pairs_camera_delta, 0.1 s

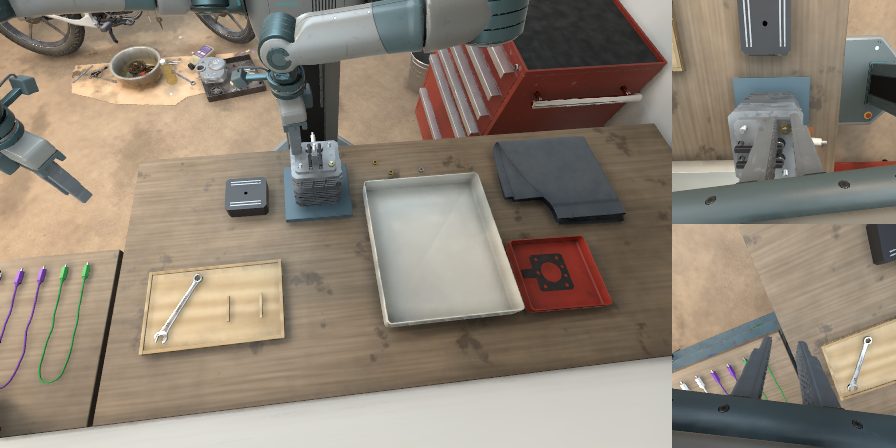R -525 -66 673, -2 44 90, 91 38 -16, 33. L -96 -186 789, -2 44 90, -24 -88 42, 18. Base. Camera 813, 2 -44 -90

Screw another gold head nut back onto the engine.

R: position x=+0 y=+0 z=+0 | L: position x=+2 y=+3 z=-1 rotation rx=+0.2 ry=-13.3 rz=-27.4 | base forward=+0 left=+0 turn_left=+0.0
